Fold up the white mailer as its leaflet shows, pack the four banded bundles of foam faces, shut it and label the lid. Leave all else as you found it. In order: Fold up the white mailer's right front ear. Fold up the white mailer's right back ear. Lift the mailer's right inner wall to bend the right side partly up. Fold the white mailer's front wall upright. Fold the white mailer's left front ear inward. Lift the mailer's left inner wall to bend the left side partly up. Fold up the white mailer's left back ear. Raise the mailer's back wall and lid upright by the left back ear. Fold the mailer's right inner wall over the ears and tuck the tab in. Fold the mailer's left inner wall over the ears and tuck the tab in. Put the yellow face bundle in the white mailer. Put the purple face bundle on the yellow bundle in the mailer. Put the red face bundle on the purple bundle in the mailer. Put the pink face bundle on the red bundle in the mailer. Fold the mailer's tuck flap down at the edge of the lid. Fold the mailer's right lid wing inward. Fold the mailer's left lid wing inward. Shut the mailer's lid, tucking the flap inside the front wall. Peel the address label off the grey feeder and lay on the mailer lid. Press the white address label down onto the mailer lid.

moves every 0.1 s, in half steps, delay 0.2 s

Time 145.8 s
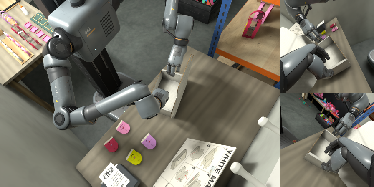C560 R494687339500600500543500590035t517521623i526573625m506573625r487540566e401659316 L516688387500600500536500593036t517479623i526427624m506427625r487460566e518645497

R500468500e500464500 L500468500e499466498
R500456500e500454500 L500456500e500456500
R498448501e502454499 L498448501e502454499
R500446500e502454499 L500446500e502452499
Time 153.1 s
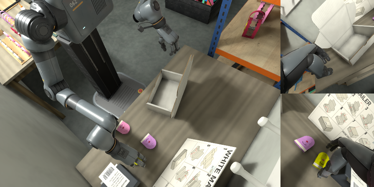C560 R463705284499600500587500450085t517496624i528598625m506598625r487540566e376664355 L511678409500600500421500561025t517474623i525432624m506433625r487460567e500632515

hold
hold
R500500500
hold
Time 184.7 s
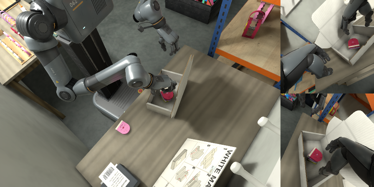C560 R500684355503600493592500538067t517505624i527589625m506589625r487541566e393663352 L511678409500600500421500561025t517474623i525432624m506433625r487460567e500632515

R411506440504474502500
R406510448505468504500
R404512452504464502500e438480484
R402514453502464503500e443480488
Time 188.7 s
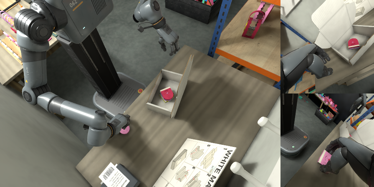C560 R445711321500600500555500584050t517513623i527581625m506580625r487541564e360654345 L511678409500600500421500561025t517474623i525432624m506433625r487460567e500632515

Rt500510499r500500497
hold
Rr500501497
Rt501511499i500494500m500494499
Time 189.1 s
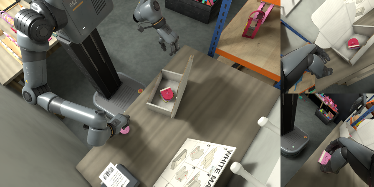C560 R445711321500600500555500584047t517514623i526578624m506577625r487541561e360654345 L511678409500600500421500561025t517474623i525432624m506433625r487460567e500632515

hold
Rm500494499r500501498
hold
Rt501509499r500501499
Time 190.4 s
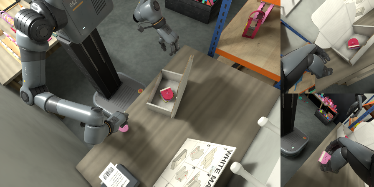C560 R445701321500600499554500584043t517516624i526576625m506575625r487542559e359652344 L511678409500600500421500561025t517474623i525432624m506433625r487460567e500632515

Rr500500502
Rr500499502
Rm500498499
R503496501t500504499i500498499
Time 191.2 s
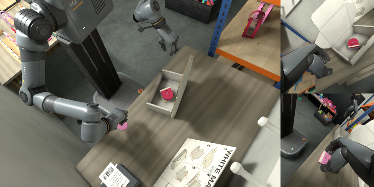C560 R446693322500600499556500583044t516515623i526576624m506575625r487541562e359652343 L511678409500600500421500561025t517474623i525432624m506433625r487460567e500632515

R598480533496536498500r500501497
R601484533496538498500t501508499
R599484534498536497500t501506499i500497499m500496499
R599484534497536495500t501505500i500498500m500497500e563526515
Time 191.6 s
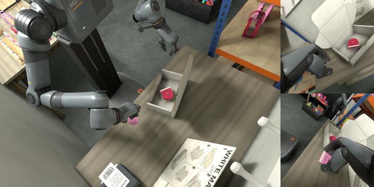C560 R463688327501600497572502569042t516516623i526575625m506575625r487542558e366654343 L511678409500600500421500561025t517474623i525432624m506433625r487460567e500632515

R597484538495534496500t500504500m500498500r500499501e566524518
R595488546495532496500t500503500i500499500r500499503e565520521
R586492562496526498500e560518524
R573498575499518498500t500502500r500499503e555518527
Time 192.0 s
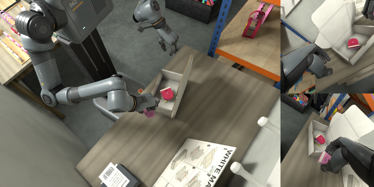C560 R484684335502600494588501548042t516516624i526575625m506575625r487542558e379659345 L511678409500600500421500561025t517474623i525432624m506433625r487460567e500632515

R560504585i500499500m500499500r500499503e547516530
R549510590499502498500t500502500
R540528583r500500502
R535544570499500498500t501504500m500498499
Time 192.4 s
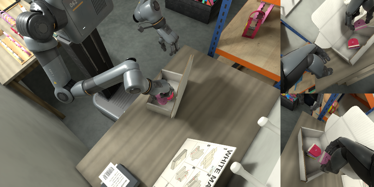C560 R499684352502600494592501538044t516515624i526576625m506575625r487540562e392663350 L511678409500600500421500561025t517474623i525432624m506433625r487460567e500632515

R519556542
R507556515t501505499
R501546502t500506499i500498499m500497499r500500499
R500532500i500497499r500500498
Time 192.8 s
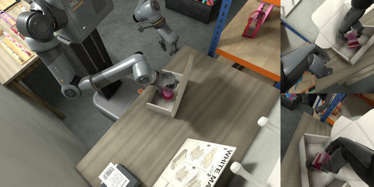C560 R505694364502600493592501538044t517515624i526576625m506575625r487541563e396665356 L511678409500600500421500561025t517474623i525432624m506433625r487460567e500632515

Rt500507499
R500504500t500508499i500496500m500496499r500501497
Rt500509499
Rm500495499r500500497
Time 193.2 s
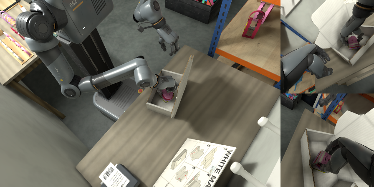C560 R505699364502600493592500538043t516516623i526576624m506575625r487541562e395665358 L511678409500600500421500561025t517474623i525432624m506433625r487460567e500632515

Rt501506500i500497500m500497500r500500498
R500500500t500502500i500499500m500499500r500500501
Rt500499500i500501500m500501500
Rt500498500i500502500m500502500
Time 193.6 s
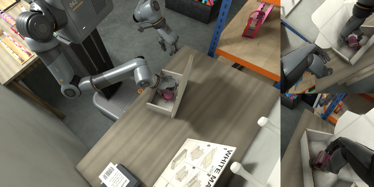C560 R505699364503600493592500538042t516516623i526576625m506575625r487541558e395665358 L511678409500600500421500561025t517474623i525432624m506433625r487460567e500632515

Rt500498500i500503500m500502500
Rt500497500i500503500m500503500
Rt500495500i501506500m500507500r500500501
Rt501490500i501510500m500511500r500499503
Rt501492500i501509500r500499505
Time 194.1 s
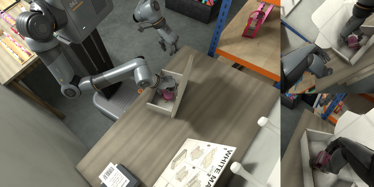C560 R505700364502600493592500538048t516513624i526578625m506578625r487541560e395665358 L511678409500600500421500561025t517474623i525432624m506433625r487460567e500632515

hold
Rr500500503
hold
Rr500500501
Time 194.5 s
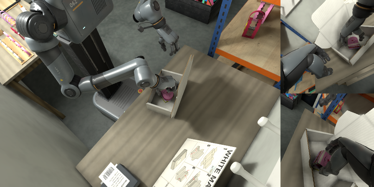C560 R505700364502600493592500538067t517505624i527588625m506588625r487540565e395665358 L511678409500600500421500561025t517474623i525432624m506433625r487460567e500632515

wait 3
R500496500
R500472500
R495444496
R482430476
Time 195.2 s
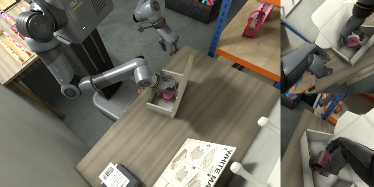C560 R505699364502600493592500538068t517504623i527589625m506589625r487540566e395665358 L511678409500600500421500561025t517474623i525432624m506433625r487460567e500632515

R469430451
R459444424507500500500e477490472
R454460411514498500500
R461466416523498500500
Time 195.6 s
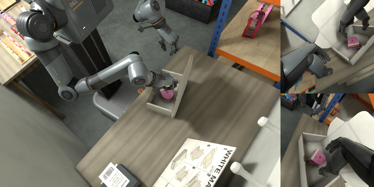C560 R501684357503600493592500538068t517504623i527589625m506589625r487540566e394664353 L511678409500600500421500561025t517474623i525432624m506433625r487460567e500632515

R473464430534496498500
R482462445538494497500
R490464457538494497500
R494464464538496497500
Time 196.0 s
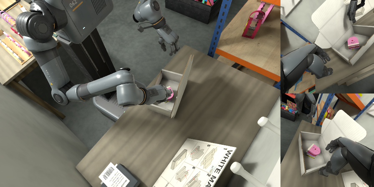C560 R493677341504599513591491540068t517504623i527589625m506589625r487540566e390661347 L511678409500600500421500561025t517474623i525432624m506433625r487460567e500632515

R495466465540496496500
R493466467540494496500
R494468468538494497500
R494470468539496499500
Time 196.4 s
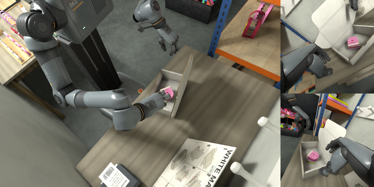C560 R492669334505591541589477539068t517504623i527589625m506589625r487540566e394659343 L511678409500600500421500561025t517474623i525432624m506433625r487460567e500632515

R496470467539496499500
R497470469538494497500
R495470470537494495500
R496474474531496497500
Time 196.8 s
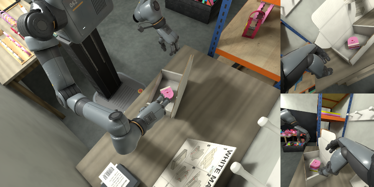C560 R491661328504575566587465534068t517504623i527589625m506589625r487540566e400655340 L511678409500600500421500561025t517474623i525432624m506433625r487460567e500632515

R496480482523498500500
R497488488516498499500
R499492491512498500500
R500496496
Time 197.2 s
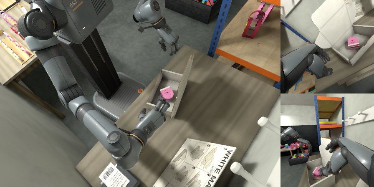C560 R490656323504560580586457529068t517504623i527589625m506589625r487540566e405652337 L511678409500600500421500561025t517474623i525432624m506433625r487460567e500632515

hold
hold
R520492502t500503500i500498500m500497500 L487506480499494498500
R542484502t500505500i500496500m500495500 L475514457497488495500e503548444
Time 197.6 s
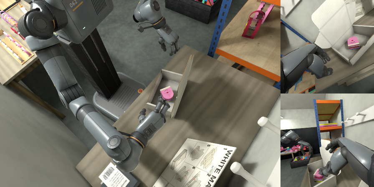C560 R490655322503556583586456527068t517504623i527589625m506589625r487540566e407651336 L511678409500600500421500561025t517474623i525432624m506433625r487460567e500632515

R561478504t500505500 L467522436496484493500
R571476505500502500500t500505500i500496500m500496499 L460526421495480492500
R566478503t500503500i500499500m500498499 L454526415494478490500
R549482502t501510500i500495500m500495499r500500498 L453528418494478490500e480556392
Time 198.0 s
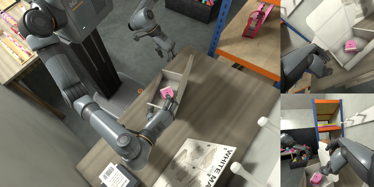C560 R499651323503556583586456527060t517508623i527585625m506584625r487540566e412647335 L505681399504600498416504554025t517475623i525432624m506433625r487460567e500641505

R532486501t500501500i500499500m500499500r500500501 L460544433495482492500
R522490501t500507500i500496500m500496500r500500499 L470562448496488493500
R511496503t500497500i500500499m500502501r500500501 L484566475498494497500
R505498504t500497500i500500499 L496556493
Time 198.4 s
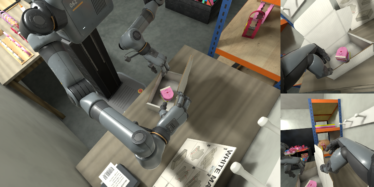C560 R509648323503556583586456526051t517514624i527582625m506581624r487540566e421641334 L497690382512599496409513540025t517475623i525432624m506433625r487460567e495653483

Ri500501500m500502500 L501542502
L501530502e500500504
L498516501
L500504500
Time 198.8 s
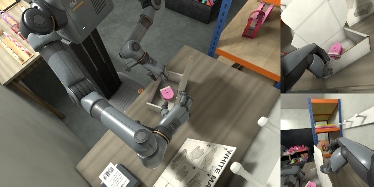C560 R510647324504556583586456526053t517512624i527582624m506582625r487540566e422640334 L496701380513599495409514539025t517475623i525432624m506433625r487460567e492657479

hold
hold
Lt500498500i500502500m500503500
Lt500496500i500504500m500505500
Lm500505500
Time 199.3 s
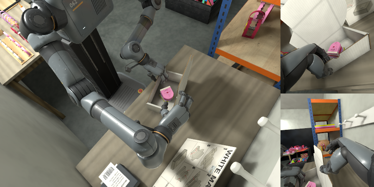C560 R510647324504556583586456526054t517512624i527582625m506582624r487540566e422640334 L496702380513599495409514539025t517474623i525433624m506433625r487460567e492656480

Lt500496500i500504500m500505500
Lt500497500i500504500m500505500
R500500500 Lt500497500i500504500m500505500
Lt500497500i500504500m500505500
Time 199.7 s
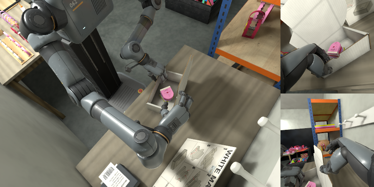C560 R510647324504556583586456526054t517512624i527582625m506582624r487540566e422640334 L496702380513599495409514539016t517470623i525437624m506439625r487460567e492656480

Lt500496500i500504500m500505500
Lt500496500i500504500m500505500
Lt500496500i500504500m500505500
Lt500496500i500504500
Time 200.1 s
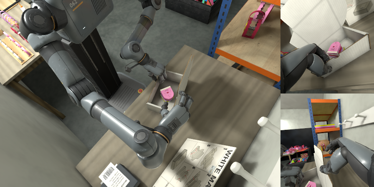C560 R510648324504556583586456526054t517512624i527582625m506582624r487540566e422640334 L496702380513599495409514539007t517467623i525442624m506445625r487460567e492656480

Lt500501500i500505500
Lt500494498i500502499m500504498r500500499
Lt502481493i499507496m500510494r500500497
Lt504470487i499512494m500515491
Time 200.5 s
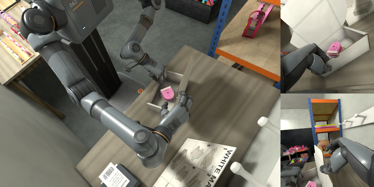C560 R510648324504556583586456526054t517512624i527582625m506582624r487540566e422640334 L496702380513599495409514539002t517465624i524447625m506448625r487460567e492656480

Lt505468485i499513494m500516490r500500497
Li499513494m500517490r500500497
Li499514494r500500497
Li499514493r500500497
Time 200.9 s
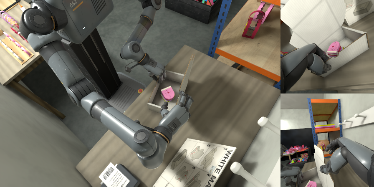C560 R510648324504556583586456526054t517512624i527582625m506582624r487540566e422640334 L496702380513599495409514539000t517462623i524448623m506448625r487460564e492656480

Lr500500497
hold
Lr500499497
hold
hold
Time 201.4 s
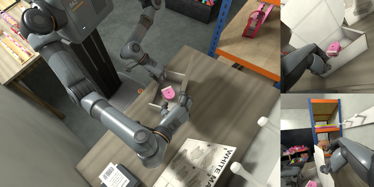C560 R510648324504556583586456526054t517512624i527582625m506582624r487540566e422640334 L496702380513599495409514539000t517462623i524448623m506449625r487459559e492656480

Lr500499499
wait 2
L500506500
L500512500
L498512501
hold
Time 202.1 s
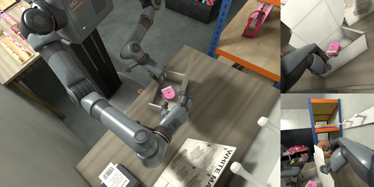C560 R510648324504556583586456526054t517512624i527582625m506582624r487540566e422640334 L496702380513599495409514539000t517462623i524448623m506449625r487458557e492656480

R501502497
hold
hold
hold
R514510510504498507500 L500512500
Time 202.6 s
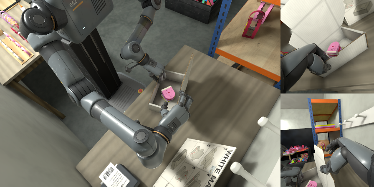C560 R510647324504556583586456526054t517512624i527582625m506582624r487540566e422640334 L496702380513599494409514539000t517461623i524448623m506449625r487458557e492657480

R527522523507496515500
R534530540505496511500
R537534552
R534532559497500492500
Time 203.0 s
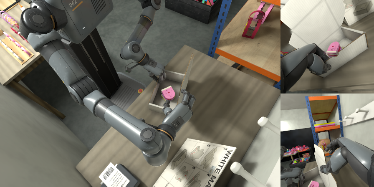C560 R513650327499554584588460527054t517512624i527582625m506582624r487540566e425639334 L496702380513599494409514539000t516461623i524448623m506449625r487458557e492657480

R530530559492500484500
R525524551491500478500
R517514539489500471500
R508506521487500468500
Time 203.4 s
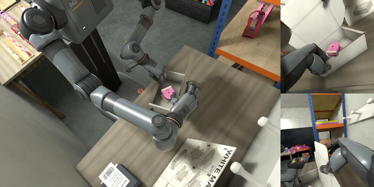C560 R519656339501556583586457528054t517512624i527582625m506582624r487540566e427643341 L496702380513599494409514539000t517461623i524448623m506449625r487458557e492657480

R501498509486500466500
R498496501486502466500
R496496500488500465500
R494494501488500465500e483512503
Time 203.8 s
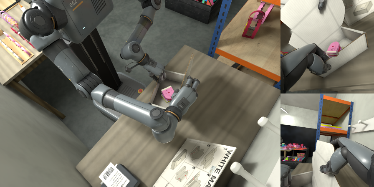C560 R522658344516562577572439534054t517512624i527582625m506582624r487540566e425648345 L496702380513599494409514539000t516461623i524448623m506449625r487458557e492657480

R494494501486500466500
R492496503486500466500
R490498504488500465500 Lt506470485m500518489r500499499
R490498504488500465500e480516506
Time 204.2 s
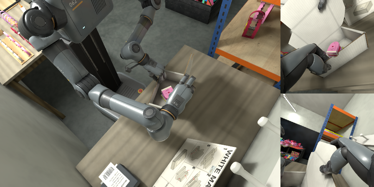C560 R521656344533563570554427541054t517511624i527582625m506582624r487540566e421651346 L496702380513599495409514539000t516461623i524448623m506449625r487458557e492656480

R490498504486498466500t498501500e476512496
R489500502486498466500e479510501
R489500502487500464500t496502500e485512510
R490502504487500464500t494502500
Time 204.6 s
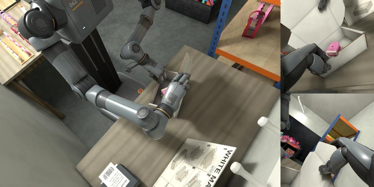C560 R519656345548560564535420549055t520510624i527582625m506582624r487540566e417655348 L496702380513599494409514539000t517461623i524448623m506449625r486457556e492657480

R489506502485498465500
R489508502485498465500t492502499e486508504
R491510501486500462500t491501499e482506497
R491514501486498462500t490501499e487506501
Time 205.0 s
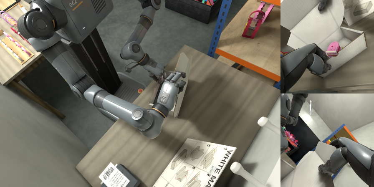C560 R517656346561553559517419556054t521511624i527582625m506582624r487540566e414658350 L496702380513599494409514539000t517461623i524448623m506449625r486457556e492657480

R489516502486498462500t489500499e495506508
R492522503484498463500e496506509
R492530503486498466500t490498499e493500500
R496546500492498479500t491497500e494496490
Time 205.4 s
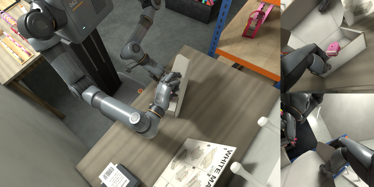C560 R515659347575539553494424565051t519514623i527582625m506582624r487540566e410659351 L496702380513599494409514539000t517461623i524447623m506449625r486457556e492657480

R502560499498498497500t493494500e501494490
R505556497501498509500t496492500 L499512503
R504542495503498517500t499490500
R488522489506500520500t501491500i500497500
